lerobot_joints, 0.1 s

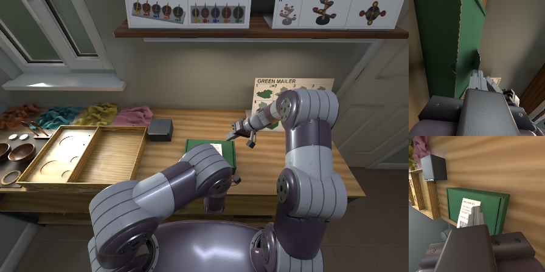R joints 7 31 18 92 -125 -45 122, 521 -116 141, 19 56 -81, 19 -83 -53, 0. L joints -56 25 55 99 54 -75 90, 424 -44 111, 97 -5 -25, 25 -1 97, 0. Torso joints 658. Base. Head 0 50. Camera 19 -1 749, 64 0 -77, 0 -100 0
{"right_j1.pos": 7.0, "right_j2.pos": 31.2, "right_j3.pos": 18.5, "right_j4.pos": 92.1, "right_j5.pos": -124.8, "right_j6.pos": -45.0, "right_j7.pos": 122.2, "right_grip.pos": 0, "left_j1.pos": -56.5, "left_j2.pos": 24.6, "left_j3.pos": 55.4, "left_j4.pos": 99.3, "left_j5.pos": 54.0, "left_j6.pos": -75.0, "left_j7.pos": 89.8, "left_grip.pos": 0, "t1.pos": 657.5, "forward.pos": 0.0, "left.pos": 0.0, "turn_left.pos": 0.0, "pan.pos": 0.0, "tilt.pos": 49.9}

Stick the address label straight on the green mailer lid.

{"right_j1.pos": 5.8, "right_j2.pos": 31.5, "right_j3.pos": 18.7, "right_j4.pos": 92.1, "right_j5.pos": -123.9, "right_j6.pos": -44.1, "right_j7.pos": 122.2, "right_grip.pos": 0, "left_j1.pos": -56.4, "left_j2.pos": 24.6, "left_j3.pos": 55.4, "left_j4.pos": 99.3, "left_j5.pos": 53.9, "left_j6.pos": -75.0, "left_j7.pos": 89.8, "left_grip.pos": 0, "t1.pos": 657.5, "forward.pos": 0.1, "left.pos": 0.1, "turn_left.pos": 0.0, "pan.pos": 0.0, "tilt.pos": 49.9}
